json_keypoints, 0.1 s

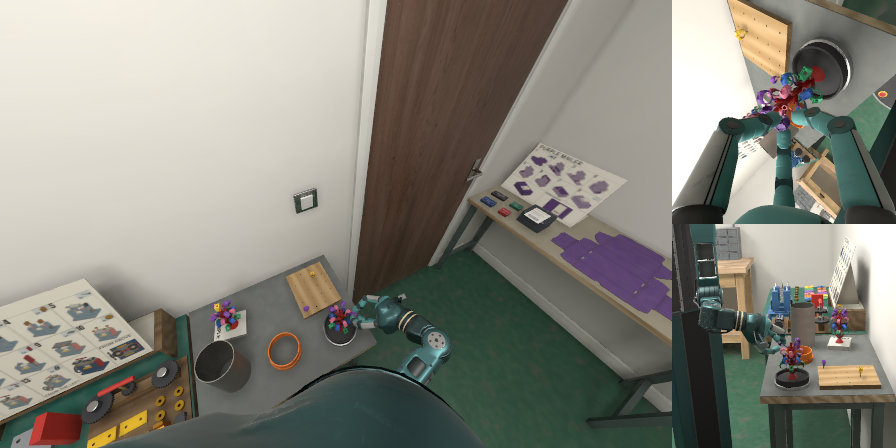R 391 61 163, -3 77 -64, -84 -36 -40, 16, tips 0 -14 152, 17 10 152, -13 8 153. Base. Head 20 47. Camera 105 27 880, 64 23 -73, 34 -94 0
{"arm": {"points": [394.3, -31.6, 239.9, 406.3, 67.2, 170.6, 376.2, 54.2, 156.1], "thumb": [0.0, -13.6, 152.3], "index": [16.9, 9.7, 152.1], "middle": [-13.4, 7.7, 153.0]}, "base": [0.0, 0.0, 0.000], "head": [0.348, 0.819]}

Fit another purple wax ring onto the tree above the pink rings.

{"arm": {"points": [394.7, -27.1, 234.1, 400.7, 69.0, 161.6, 382.9, 61.1, 152.9], "thumb": [0.0, -10.5, 150.7], "index": [17.0, 10.2, 152.2], "middle": [-8.9, 5.0, 150.8]}, "base": [0.2, 0.0, 0.000], "head": [0.350, 0.820]}
